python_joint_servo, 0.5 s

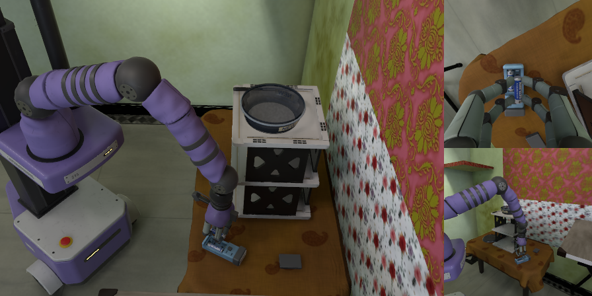R joints -14 59 4 91 -6 34 -78, 555 151 74, -6 -1 -100, -16 99 0, 9, tips 18 -12 146, 18 13 146, -18 13 146, -18 -13 146. Torso joints 294. Camera 998 -410 1146, -43 56 -71, 79 61 1
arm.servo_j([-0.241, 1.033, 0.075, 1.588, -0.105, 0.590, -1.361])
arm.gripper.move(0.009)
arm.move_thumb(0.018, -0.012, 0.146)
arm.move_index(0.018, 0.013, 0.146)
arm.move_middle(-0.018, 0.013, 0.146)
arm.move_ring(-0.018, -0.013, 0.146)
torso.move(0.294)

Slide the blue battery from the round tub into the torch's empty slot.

arm.servo_j([-0.242, 1.019, 0.074, 1.593, -0.100, 0.598, -1.363])
arm.gripper.move(0.000)
arm.move_thumb(0.018, -0.006, 0.144)
arm.move_index(0.018, 0.004, 0.143)
arm.move_middle(-0.018, 0.004, 0.143)
arm.move_ring(-0.018, -0.004, 0.143)
torso.move(0.273)
